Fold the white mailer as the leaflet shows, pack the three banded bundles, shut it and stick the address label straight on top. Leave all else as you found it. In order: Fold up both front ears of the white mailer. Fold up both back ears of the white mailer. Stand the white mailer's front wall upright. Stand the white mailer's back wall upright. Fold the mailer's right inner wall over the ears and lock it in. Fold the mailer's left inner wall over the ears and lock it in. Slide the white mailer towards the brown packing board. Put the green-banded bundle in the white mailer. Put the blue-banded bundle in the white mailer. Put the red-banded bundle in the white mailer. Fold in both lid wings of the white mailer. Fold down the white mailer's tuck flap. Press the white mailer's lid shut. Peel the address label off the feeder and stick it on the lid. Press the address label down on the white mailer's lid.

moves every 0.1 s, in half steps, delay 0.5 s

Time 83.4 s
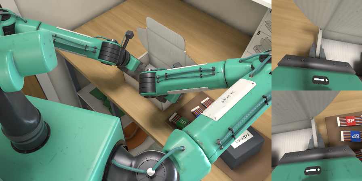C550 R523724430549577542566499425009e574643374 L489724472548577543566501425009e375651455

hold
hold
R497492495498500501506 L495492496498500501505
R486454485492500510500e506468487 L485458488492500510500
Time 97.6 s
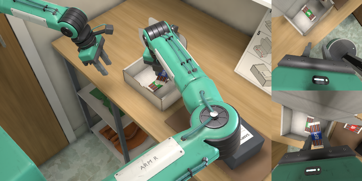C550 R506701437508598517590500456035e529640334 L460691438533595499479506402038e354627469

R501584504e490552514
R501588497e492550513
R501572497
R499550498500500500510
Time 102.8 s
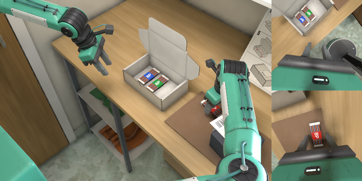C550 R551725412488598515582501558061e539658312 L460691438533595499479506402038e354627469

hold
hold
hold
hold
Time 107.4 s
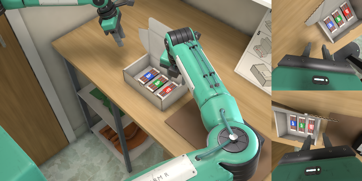C550 R520699424496598522589513456041e536642322 L472695480524597498486501401038e365633470

R544496512532448494500 L530490524496556491500
R541496516533450493500 L516494513497534495500
R540496517533450493500
R539496515533450493500
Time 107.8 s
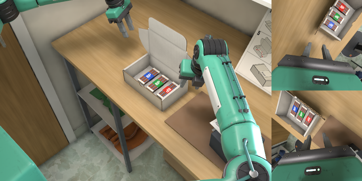C550 R529697415479593529598522499041e541648307 L479694489525596485450499414038e374638469

R536494515533452493500e494526528
R521496510521470496500e494512520
R507498503
hold
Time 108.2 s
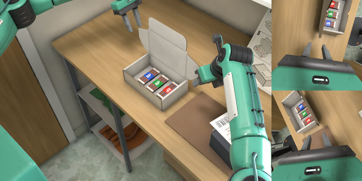C550 R539696418468586541590514541041e541655303 L484692493522594473424499435038e388643466

hold
R478498514500500500497 L509496480
R458498530500500500495 L519498459500500500497
R449498536 L523498451
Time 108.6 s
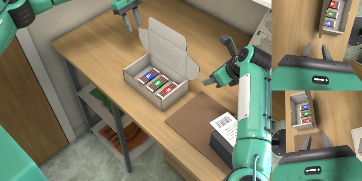C550 R545695421459579546575501566041e541660306 L484692493522594474425500434038e387642466

R454498532500500500464 L521498455500502500463
R470498520 L512498471e514494493
Le511494495
hold
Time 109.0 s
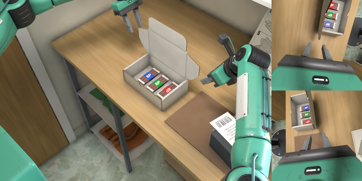C550 R542695423459579546575500566036e540661307 L486692490523594474425500434038e388642466

hold
L498498497
R496498498500504500500 L498498497500496500500
R491498494500520500500e506490484 L495498492500480500500
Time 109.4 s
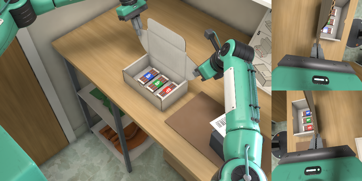C550 R535695429459579546575501566002e539661312 L490692483522594474424500435002e389641465

R485498491502538499500 L489498486502462499500
R478498488501552497500 L485498481501448497500
R473498489503560498500 L485498477501440497500
R473498491503562498500 L488498474501436497500
R471498492503562498500 L490498473501436494500e469472504
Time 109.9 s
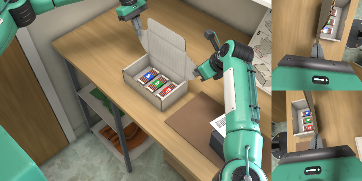C550 R535695429460579547577501564002e539661311 L489692483523594474426500432002e389641465

R469500496505562497500 L491500472501438494500e476468499
R470502498507562496500 L493502471502438492500e486470497
R469506501509562496500 L496504472502438489500e492472495
R471506502511562495500 L496504472503438486500e498474494
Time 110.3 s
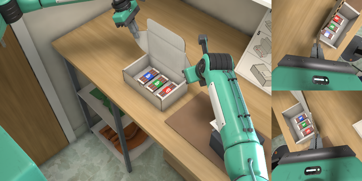C550 R531696426484578560596498527002e542657300 L487692479533594488460502409002e378639468

R472506504514560493500 L498506471504440483500e507478493
R473508506519558492500 L498506471504444481500e510482493
R474510505521552491500 L497510473504450476500
R478514503526544488500 L495514474506456472500
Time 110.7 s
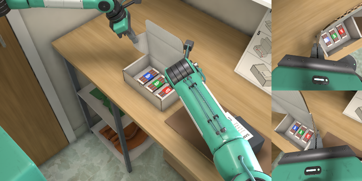C550 R525696425517575564598496479002e542652300 L485693474539592508508505400002e371632469

R481518500528534484500 L492516477511466469500
R483520496529526479500 L491518479514476467500
R486520493528516477500 L489520483517486467500
R490522492527506475500 L487520487519494471500e497544509
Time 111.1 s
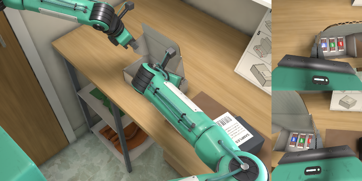C550 R518698427549565558578497438002e539656312 L485694468543585530551504414002e371626467

R493522493524504475500 L488520489520496472500e497542509
R495520492521502477500 L491518489517498475500e500544507
R498512494512502485500 L496510493509500485500
hold
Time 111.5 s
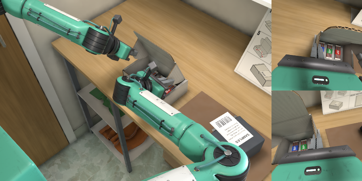C550 R514702427570544556561503421002e535665324 L483699464552570549570498428002e372629468

hold
hold
hold
L500498500499500498520
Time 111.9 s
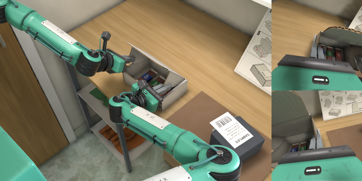C550 R512706426576522561561505421002e532672326 L481703462563551559571495429002e371638470

L498494497
L474474474499502503500
L451454458498506508507e464462500
L458452475498516523500
L478464503496526538507
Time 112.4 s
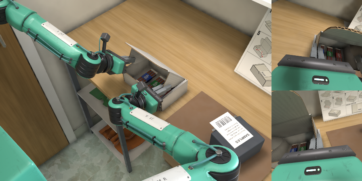C550 R512706426577521561561505421002e532672326 L481703462563550559571495429004e371639470

L489468519495534547500
L492468524494536549507
L494466528494534549500
L496466527496534548506
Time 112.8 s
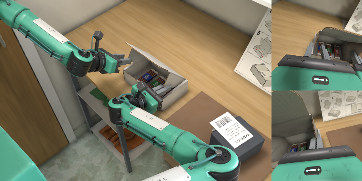C550 R513706426577521560561505421002e532673326 L475697456563553557568497427029e367636470

L495466525496538548500
L498466523495540547508
L508468516495544539500
L515468512497548535507
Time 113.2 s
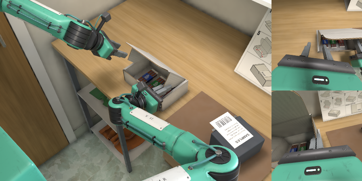C550 R513706426577521560560505420002e532673326 L472690461552576539545515412043e360620467

L520470509496552531500
L525472505496554527508e559508492
L528470506495556525500e566506488
L530472502495554525503
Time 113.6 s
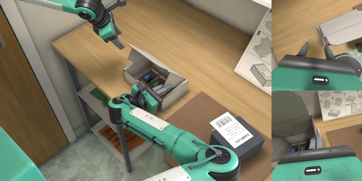C550 R513706426577521560560505421002e532673326 L472683467531592524512521403057e363612463

L540482481497550521500
L553494456496546517500
L565506434496542512500e592512466
L565520424497536509500
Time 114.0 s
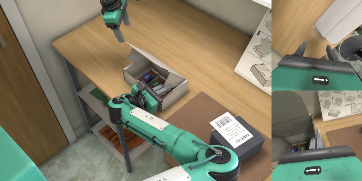C550 R513706426577521560560505420002e532673326 L477676469516598510468515406072e373612462

L539538443499522506500
L509556470498508501500
R497498499 L489546486
L482532488
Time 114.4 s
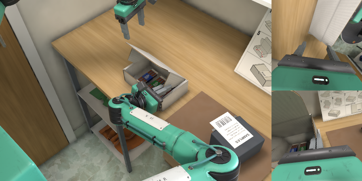C550 R513706426577521560560505421002e532673326 L487674464503600502435504424075e390615458

L482530488502500499500e493506507
L486532490e496508505
L493534497e501514504
L499536503
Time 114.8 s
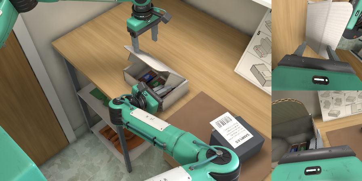C550 R513706425577520560561505421002e532673326 L494682453499600499424499435075e401619454

L507532510
L510528512
L513522516
L511516514502500499482
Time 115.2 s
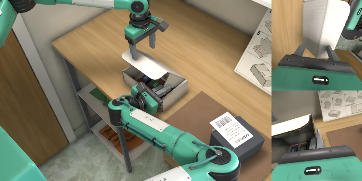C550 R512706425577519561561506421002e532673326 L492688451500600500424500435075e400620455

L501510504
L488504493502498496464
L482502488
L481500486
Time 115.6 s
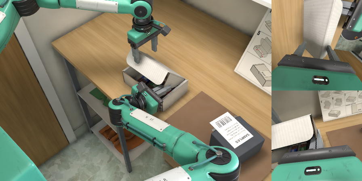C550 R513706425577520561561506421002e532673326 L494693453499600499424499435075e402623455

L486500490
hold
L496502498
hold
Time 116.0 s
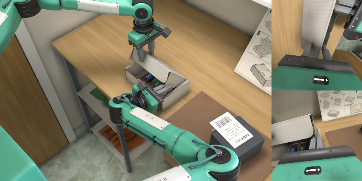C550 R513706425577521559560505420002e532673327 L494695453500600500424500435037e402625455

R502498499500500500514
R503498501
R496496498
R463488472e497498507
R430480443498500501503e495502508
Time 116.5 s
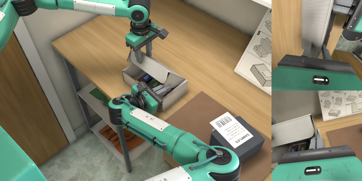C550 R512706425577521561561506421002e532673326 L492695451500600500425501434037e400624457

R437478441489500512500e504498495
R472482449477498527505e514486474 L496502498502500499500
R512490464464498540500e527472449 L492510495508500490500e486492504
R539494472455496551506e531466434 L486520490517500482500
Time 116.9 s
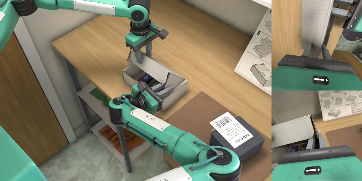C550 R512706425577521561561506421016e532673326 L492695451500600500425500434037e400624457

R547494474451494556500e527466435 L483528489521500477500
R547490474450494559505e519462449 L483530489523500473500
R542488473450496559500e513472465 L486532490523500473500
R540486474451494556505e506478484 L487532492521500474500
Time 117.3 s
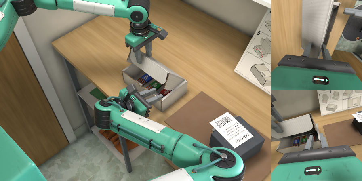C550 R502702413571539558561504421024e533671324 L492695451502600502424503435037e400624457

R537484480456488543500 L487532492520500475500
R536482493466482525500 L488528493516500480515
R531486518482470490500 L488512493497500502500
R528486539498456461503 L488498493479500526520
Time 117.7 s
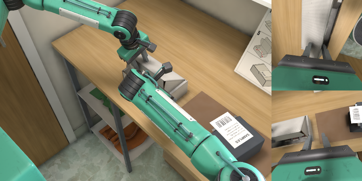C550 R513701407543582536563501422035e539663311 L489701449521596519427528437037e392619459

R524486551510448446500 L486492490469500537500
R521484558517444441500 L483492485467500538504
R521482558521442441500e501488494 L484496487470500534500e528524496
R521484558523440444503e506494480 L489500490477500527500
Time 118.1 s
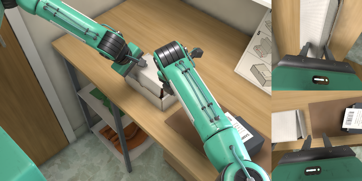C550 R522697405518598513572496430040e540658310 L487707447535589530433546442053e389618460

R520484556528438448500e509510463 L492512491487500516500e518516495
R517484556530434452500e512522452 L493522493e513518501
R516484554530432454500e512526445 L495524496
R516486550530432459500e508528450 L495524496
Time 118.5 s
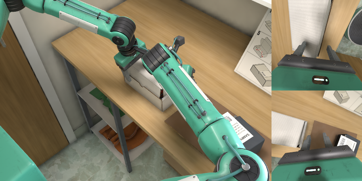C550 R527695417546583533586468462043e539654314 L485706445510599509425513435076e392621460

R522478534521442470500e506504458 L497520499
R528468513507456481503e506462470 L497516499
R533452488487478499500e501406480 Le503516501
R539440468470500512500 L496502501500500500494
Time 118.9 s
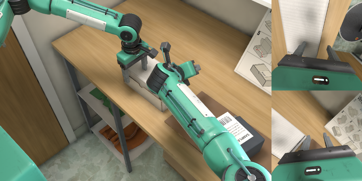C550 R532691430547553571579439493046e541655307 L483708444500600500424500435076e395624459

R519438456465526516500 L496470512498498501500
R492454451465548513500e481416526 L496434531497496499500
R467472450470564505500e476430554 L479432556495494496500
R452482448475576498500e468438583 L451456579494490494500e433494525
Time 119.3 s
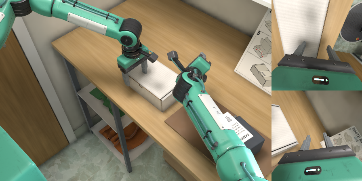C550 R538687436525539588566426514049e542654297 L483712443500600500424500435076e396626459

R463500440480584494500e466456591 L436472596493486493500e419504529
R490518430485586491500e471478583 L433474599490486492500e419510526
R520538418491586489500e478502569 L435476595491486494500e426514522
R542550411492586488500e487522556 L439474590492486495500e434514516
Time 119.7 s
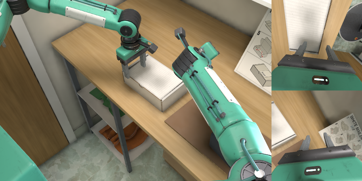C550 R541675426539562568576437513049e540630297 L483703448501600499426500433070e394624460

R551556407492588488500e492532550 L457480562495490496500e459510510
R547558407491586489500e488522548 L482490524
R531540434495560492500e488512536 L498498501500500500500
R514516470497528495500
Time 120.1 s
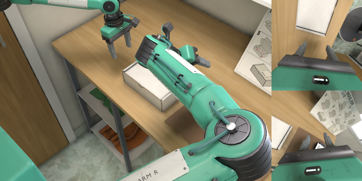C550 R537676412572565524570433476049e533620313 L469697469506599492433498426070e376624466

hold
hold
hold
hold
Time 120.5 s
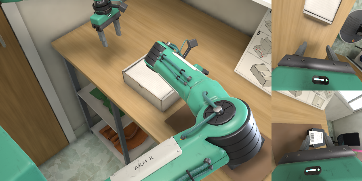C550 R548688393576559473539426445049e531623322 L462694480509599489437498422070e365625468

R501502497 L501498497
R501502497 L501498497
L501498497
R501500497 L501498497
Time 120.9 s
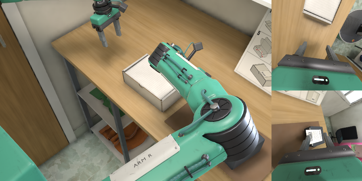C550 R548688392575558468534425444049e530624325 L461694480509599489437497423070e365626468

hold
hold
R502532496496500498500
R506566494493500497500
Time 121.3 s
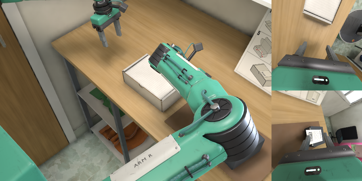C550 R549689392575558468534425444049e530624325 L462694480509599489437497423070e366626468

R511572491493500497500
R513556484496500498500e502530513
R514542474
R514528467499500498500
R513502472
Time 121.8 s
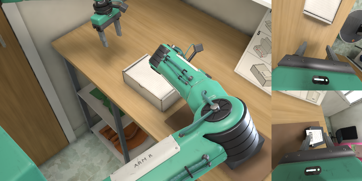C550 R549692391575557467534424444049e531626326 L462694480509599489437497423070e366626468

R509480485500500500460
R499482498501500502460
R494498506500500500460
R497506502500500500474
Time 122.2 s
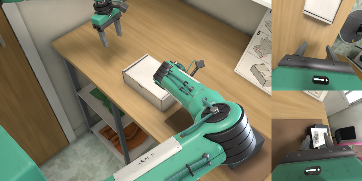C550 R552705388576555465532421447049e532633327 L462695480509599489437497423070e366626468

R497502499500500500500
hold
R501498497
hold
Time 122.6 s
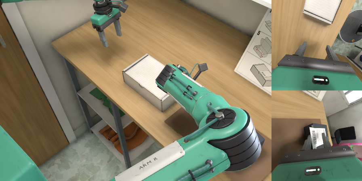C550 R553704386576555465532421447026e533632324 L462694480509599489437497422070e366626468

hold
R499478498
R498454501
R490440511504500502500e493468497
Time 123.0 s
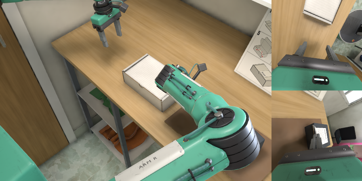C550 R553705386576554465532421447000e533632325 L462695480509599489437497423070e366626468

R484438523508496505500e491468501
R476438540509482506500e490466499
R470440553509466506500
R462444566510444508500
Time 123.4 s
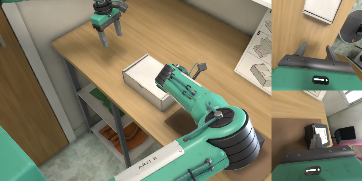C550 R553703386576554465532421447000e533632324 L462695480509599489437497423070e366626468

R454448576508428509500
R451448579507422510500e503472465
R456452579507422510500e507482460
R475464571508422509500e521506444
